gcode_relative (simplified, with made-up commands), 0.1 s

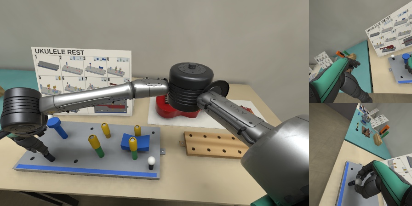R 421 219 102, -2 -1 -100, 67 74 -2, 16, tips 15 28 124, 23 58 125, 6 60 125, -10 43 56, -22 42 51. L 448 419 325, 0 -1 -100, -100 0 0, 96, tips 15 12 123, 21 -106 124, 4 -106 125, -13 -107 122, -28 -104 102. Base. Head -20 36. Camera 140 -29 473, 68 -28 -68, -34 -94 5

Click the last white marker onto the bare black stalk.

T1 G91 G1 X0.0 Y0.0 Z0.0 A0.0 B0.0 C0.0 S0.8
